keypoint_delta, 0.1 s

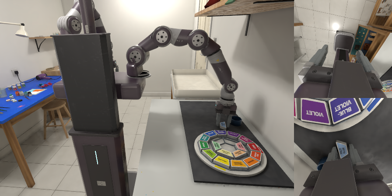R 397 493 787, -1 100 1, -96 -1 30, 41. L -280 319 1197, 0 100 0, 99 0 -11, 94. Base. Camera 1342, -1 38 92, 100 4 0

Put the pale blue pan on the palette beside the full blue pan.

R500500501484500503519501493 L500500500 B500500500
